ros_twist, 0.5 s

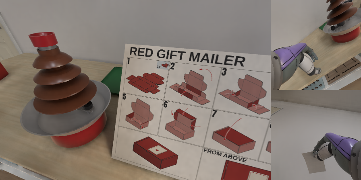R 504 -263 1209, 87 33 -37, 35 10 93, 0, tips 15 43 123, 20 54 124, 4 53 125, -13 51 121. L 339 497 873, 9 -2 -100, -98 18 -9, 31, tips 15 -24 124, 21 -70 125, 4 -70 125, -13 -71 122. Base. Camera 230 11 1104, 80 11 -60, 13 -99 0

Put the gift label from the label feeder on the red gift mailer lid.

right_twist: {linear: {x: 0.000, y: 0.000, z: 0.000}, angular: {x: 0.00, y: 0.00, z: 0.00}}
right_gripper: {position: 0.000}
right_thumb: {thumb_x: 0.000, thumb_y: 0.000, thumb_z: 0.000}
right_index: {index_x: 0.000, index_y: 0.000, index_z: 0.000}
right_middle: {middle_x: 0.000, middle_y: 0.000, middle_z: 0.000}
right_ring: {ring_x: 0.000, ring_y: 0.000, ring_z: 0.000}
left_twist: {linear: {x: 0.000, y: 0.000, z: 0.000}, angular: {x: 0.00, y: 0.00, z: 0.00}}
left_gripper: {position: 0.031}
left_thumb: {thumb_x: 0.000, thumb_y: 0.000, thumb_z: 0.000}
left_index: {index_x: 0.000, index_y: 0.000, index_z: 0.000}
left_middle: {middle_x: 0.000, middle_y: 0.000, middle_z: 0.000}
left_ring: {ring_x: 0.000, ring_y: 0.000, ring_z: 0.000}
cmd_vel: {linear: {x: 0.009, y: 0.115}, angular: {z: 0.022}}
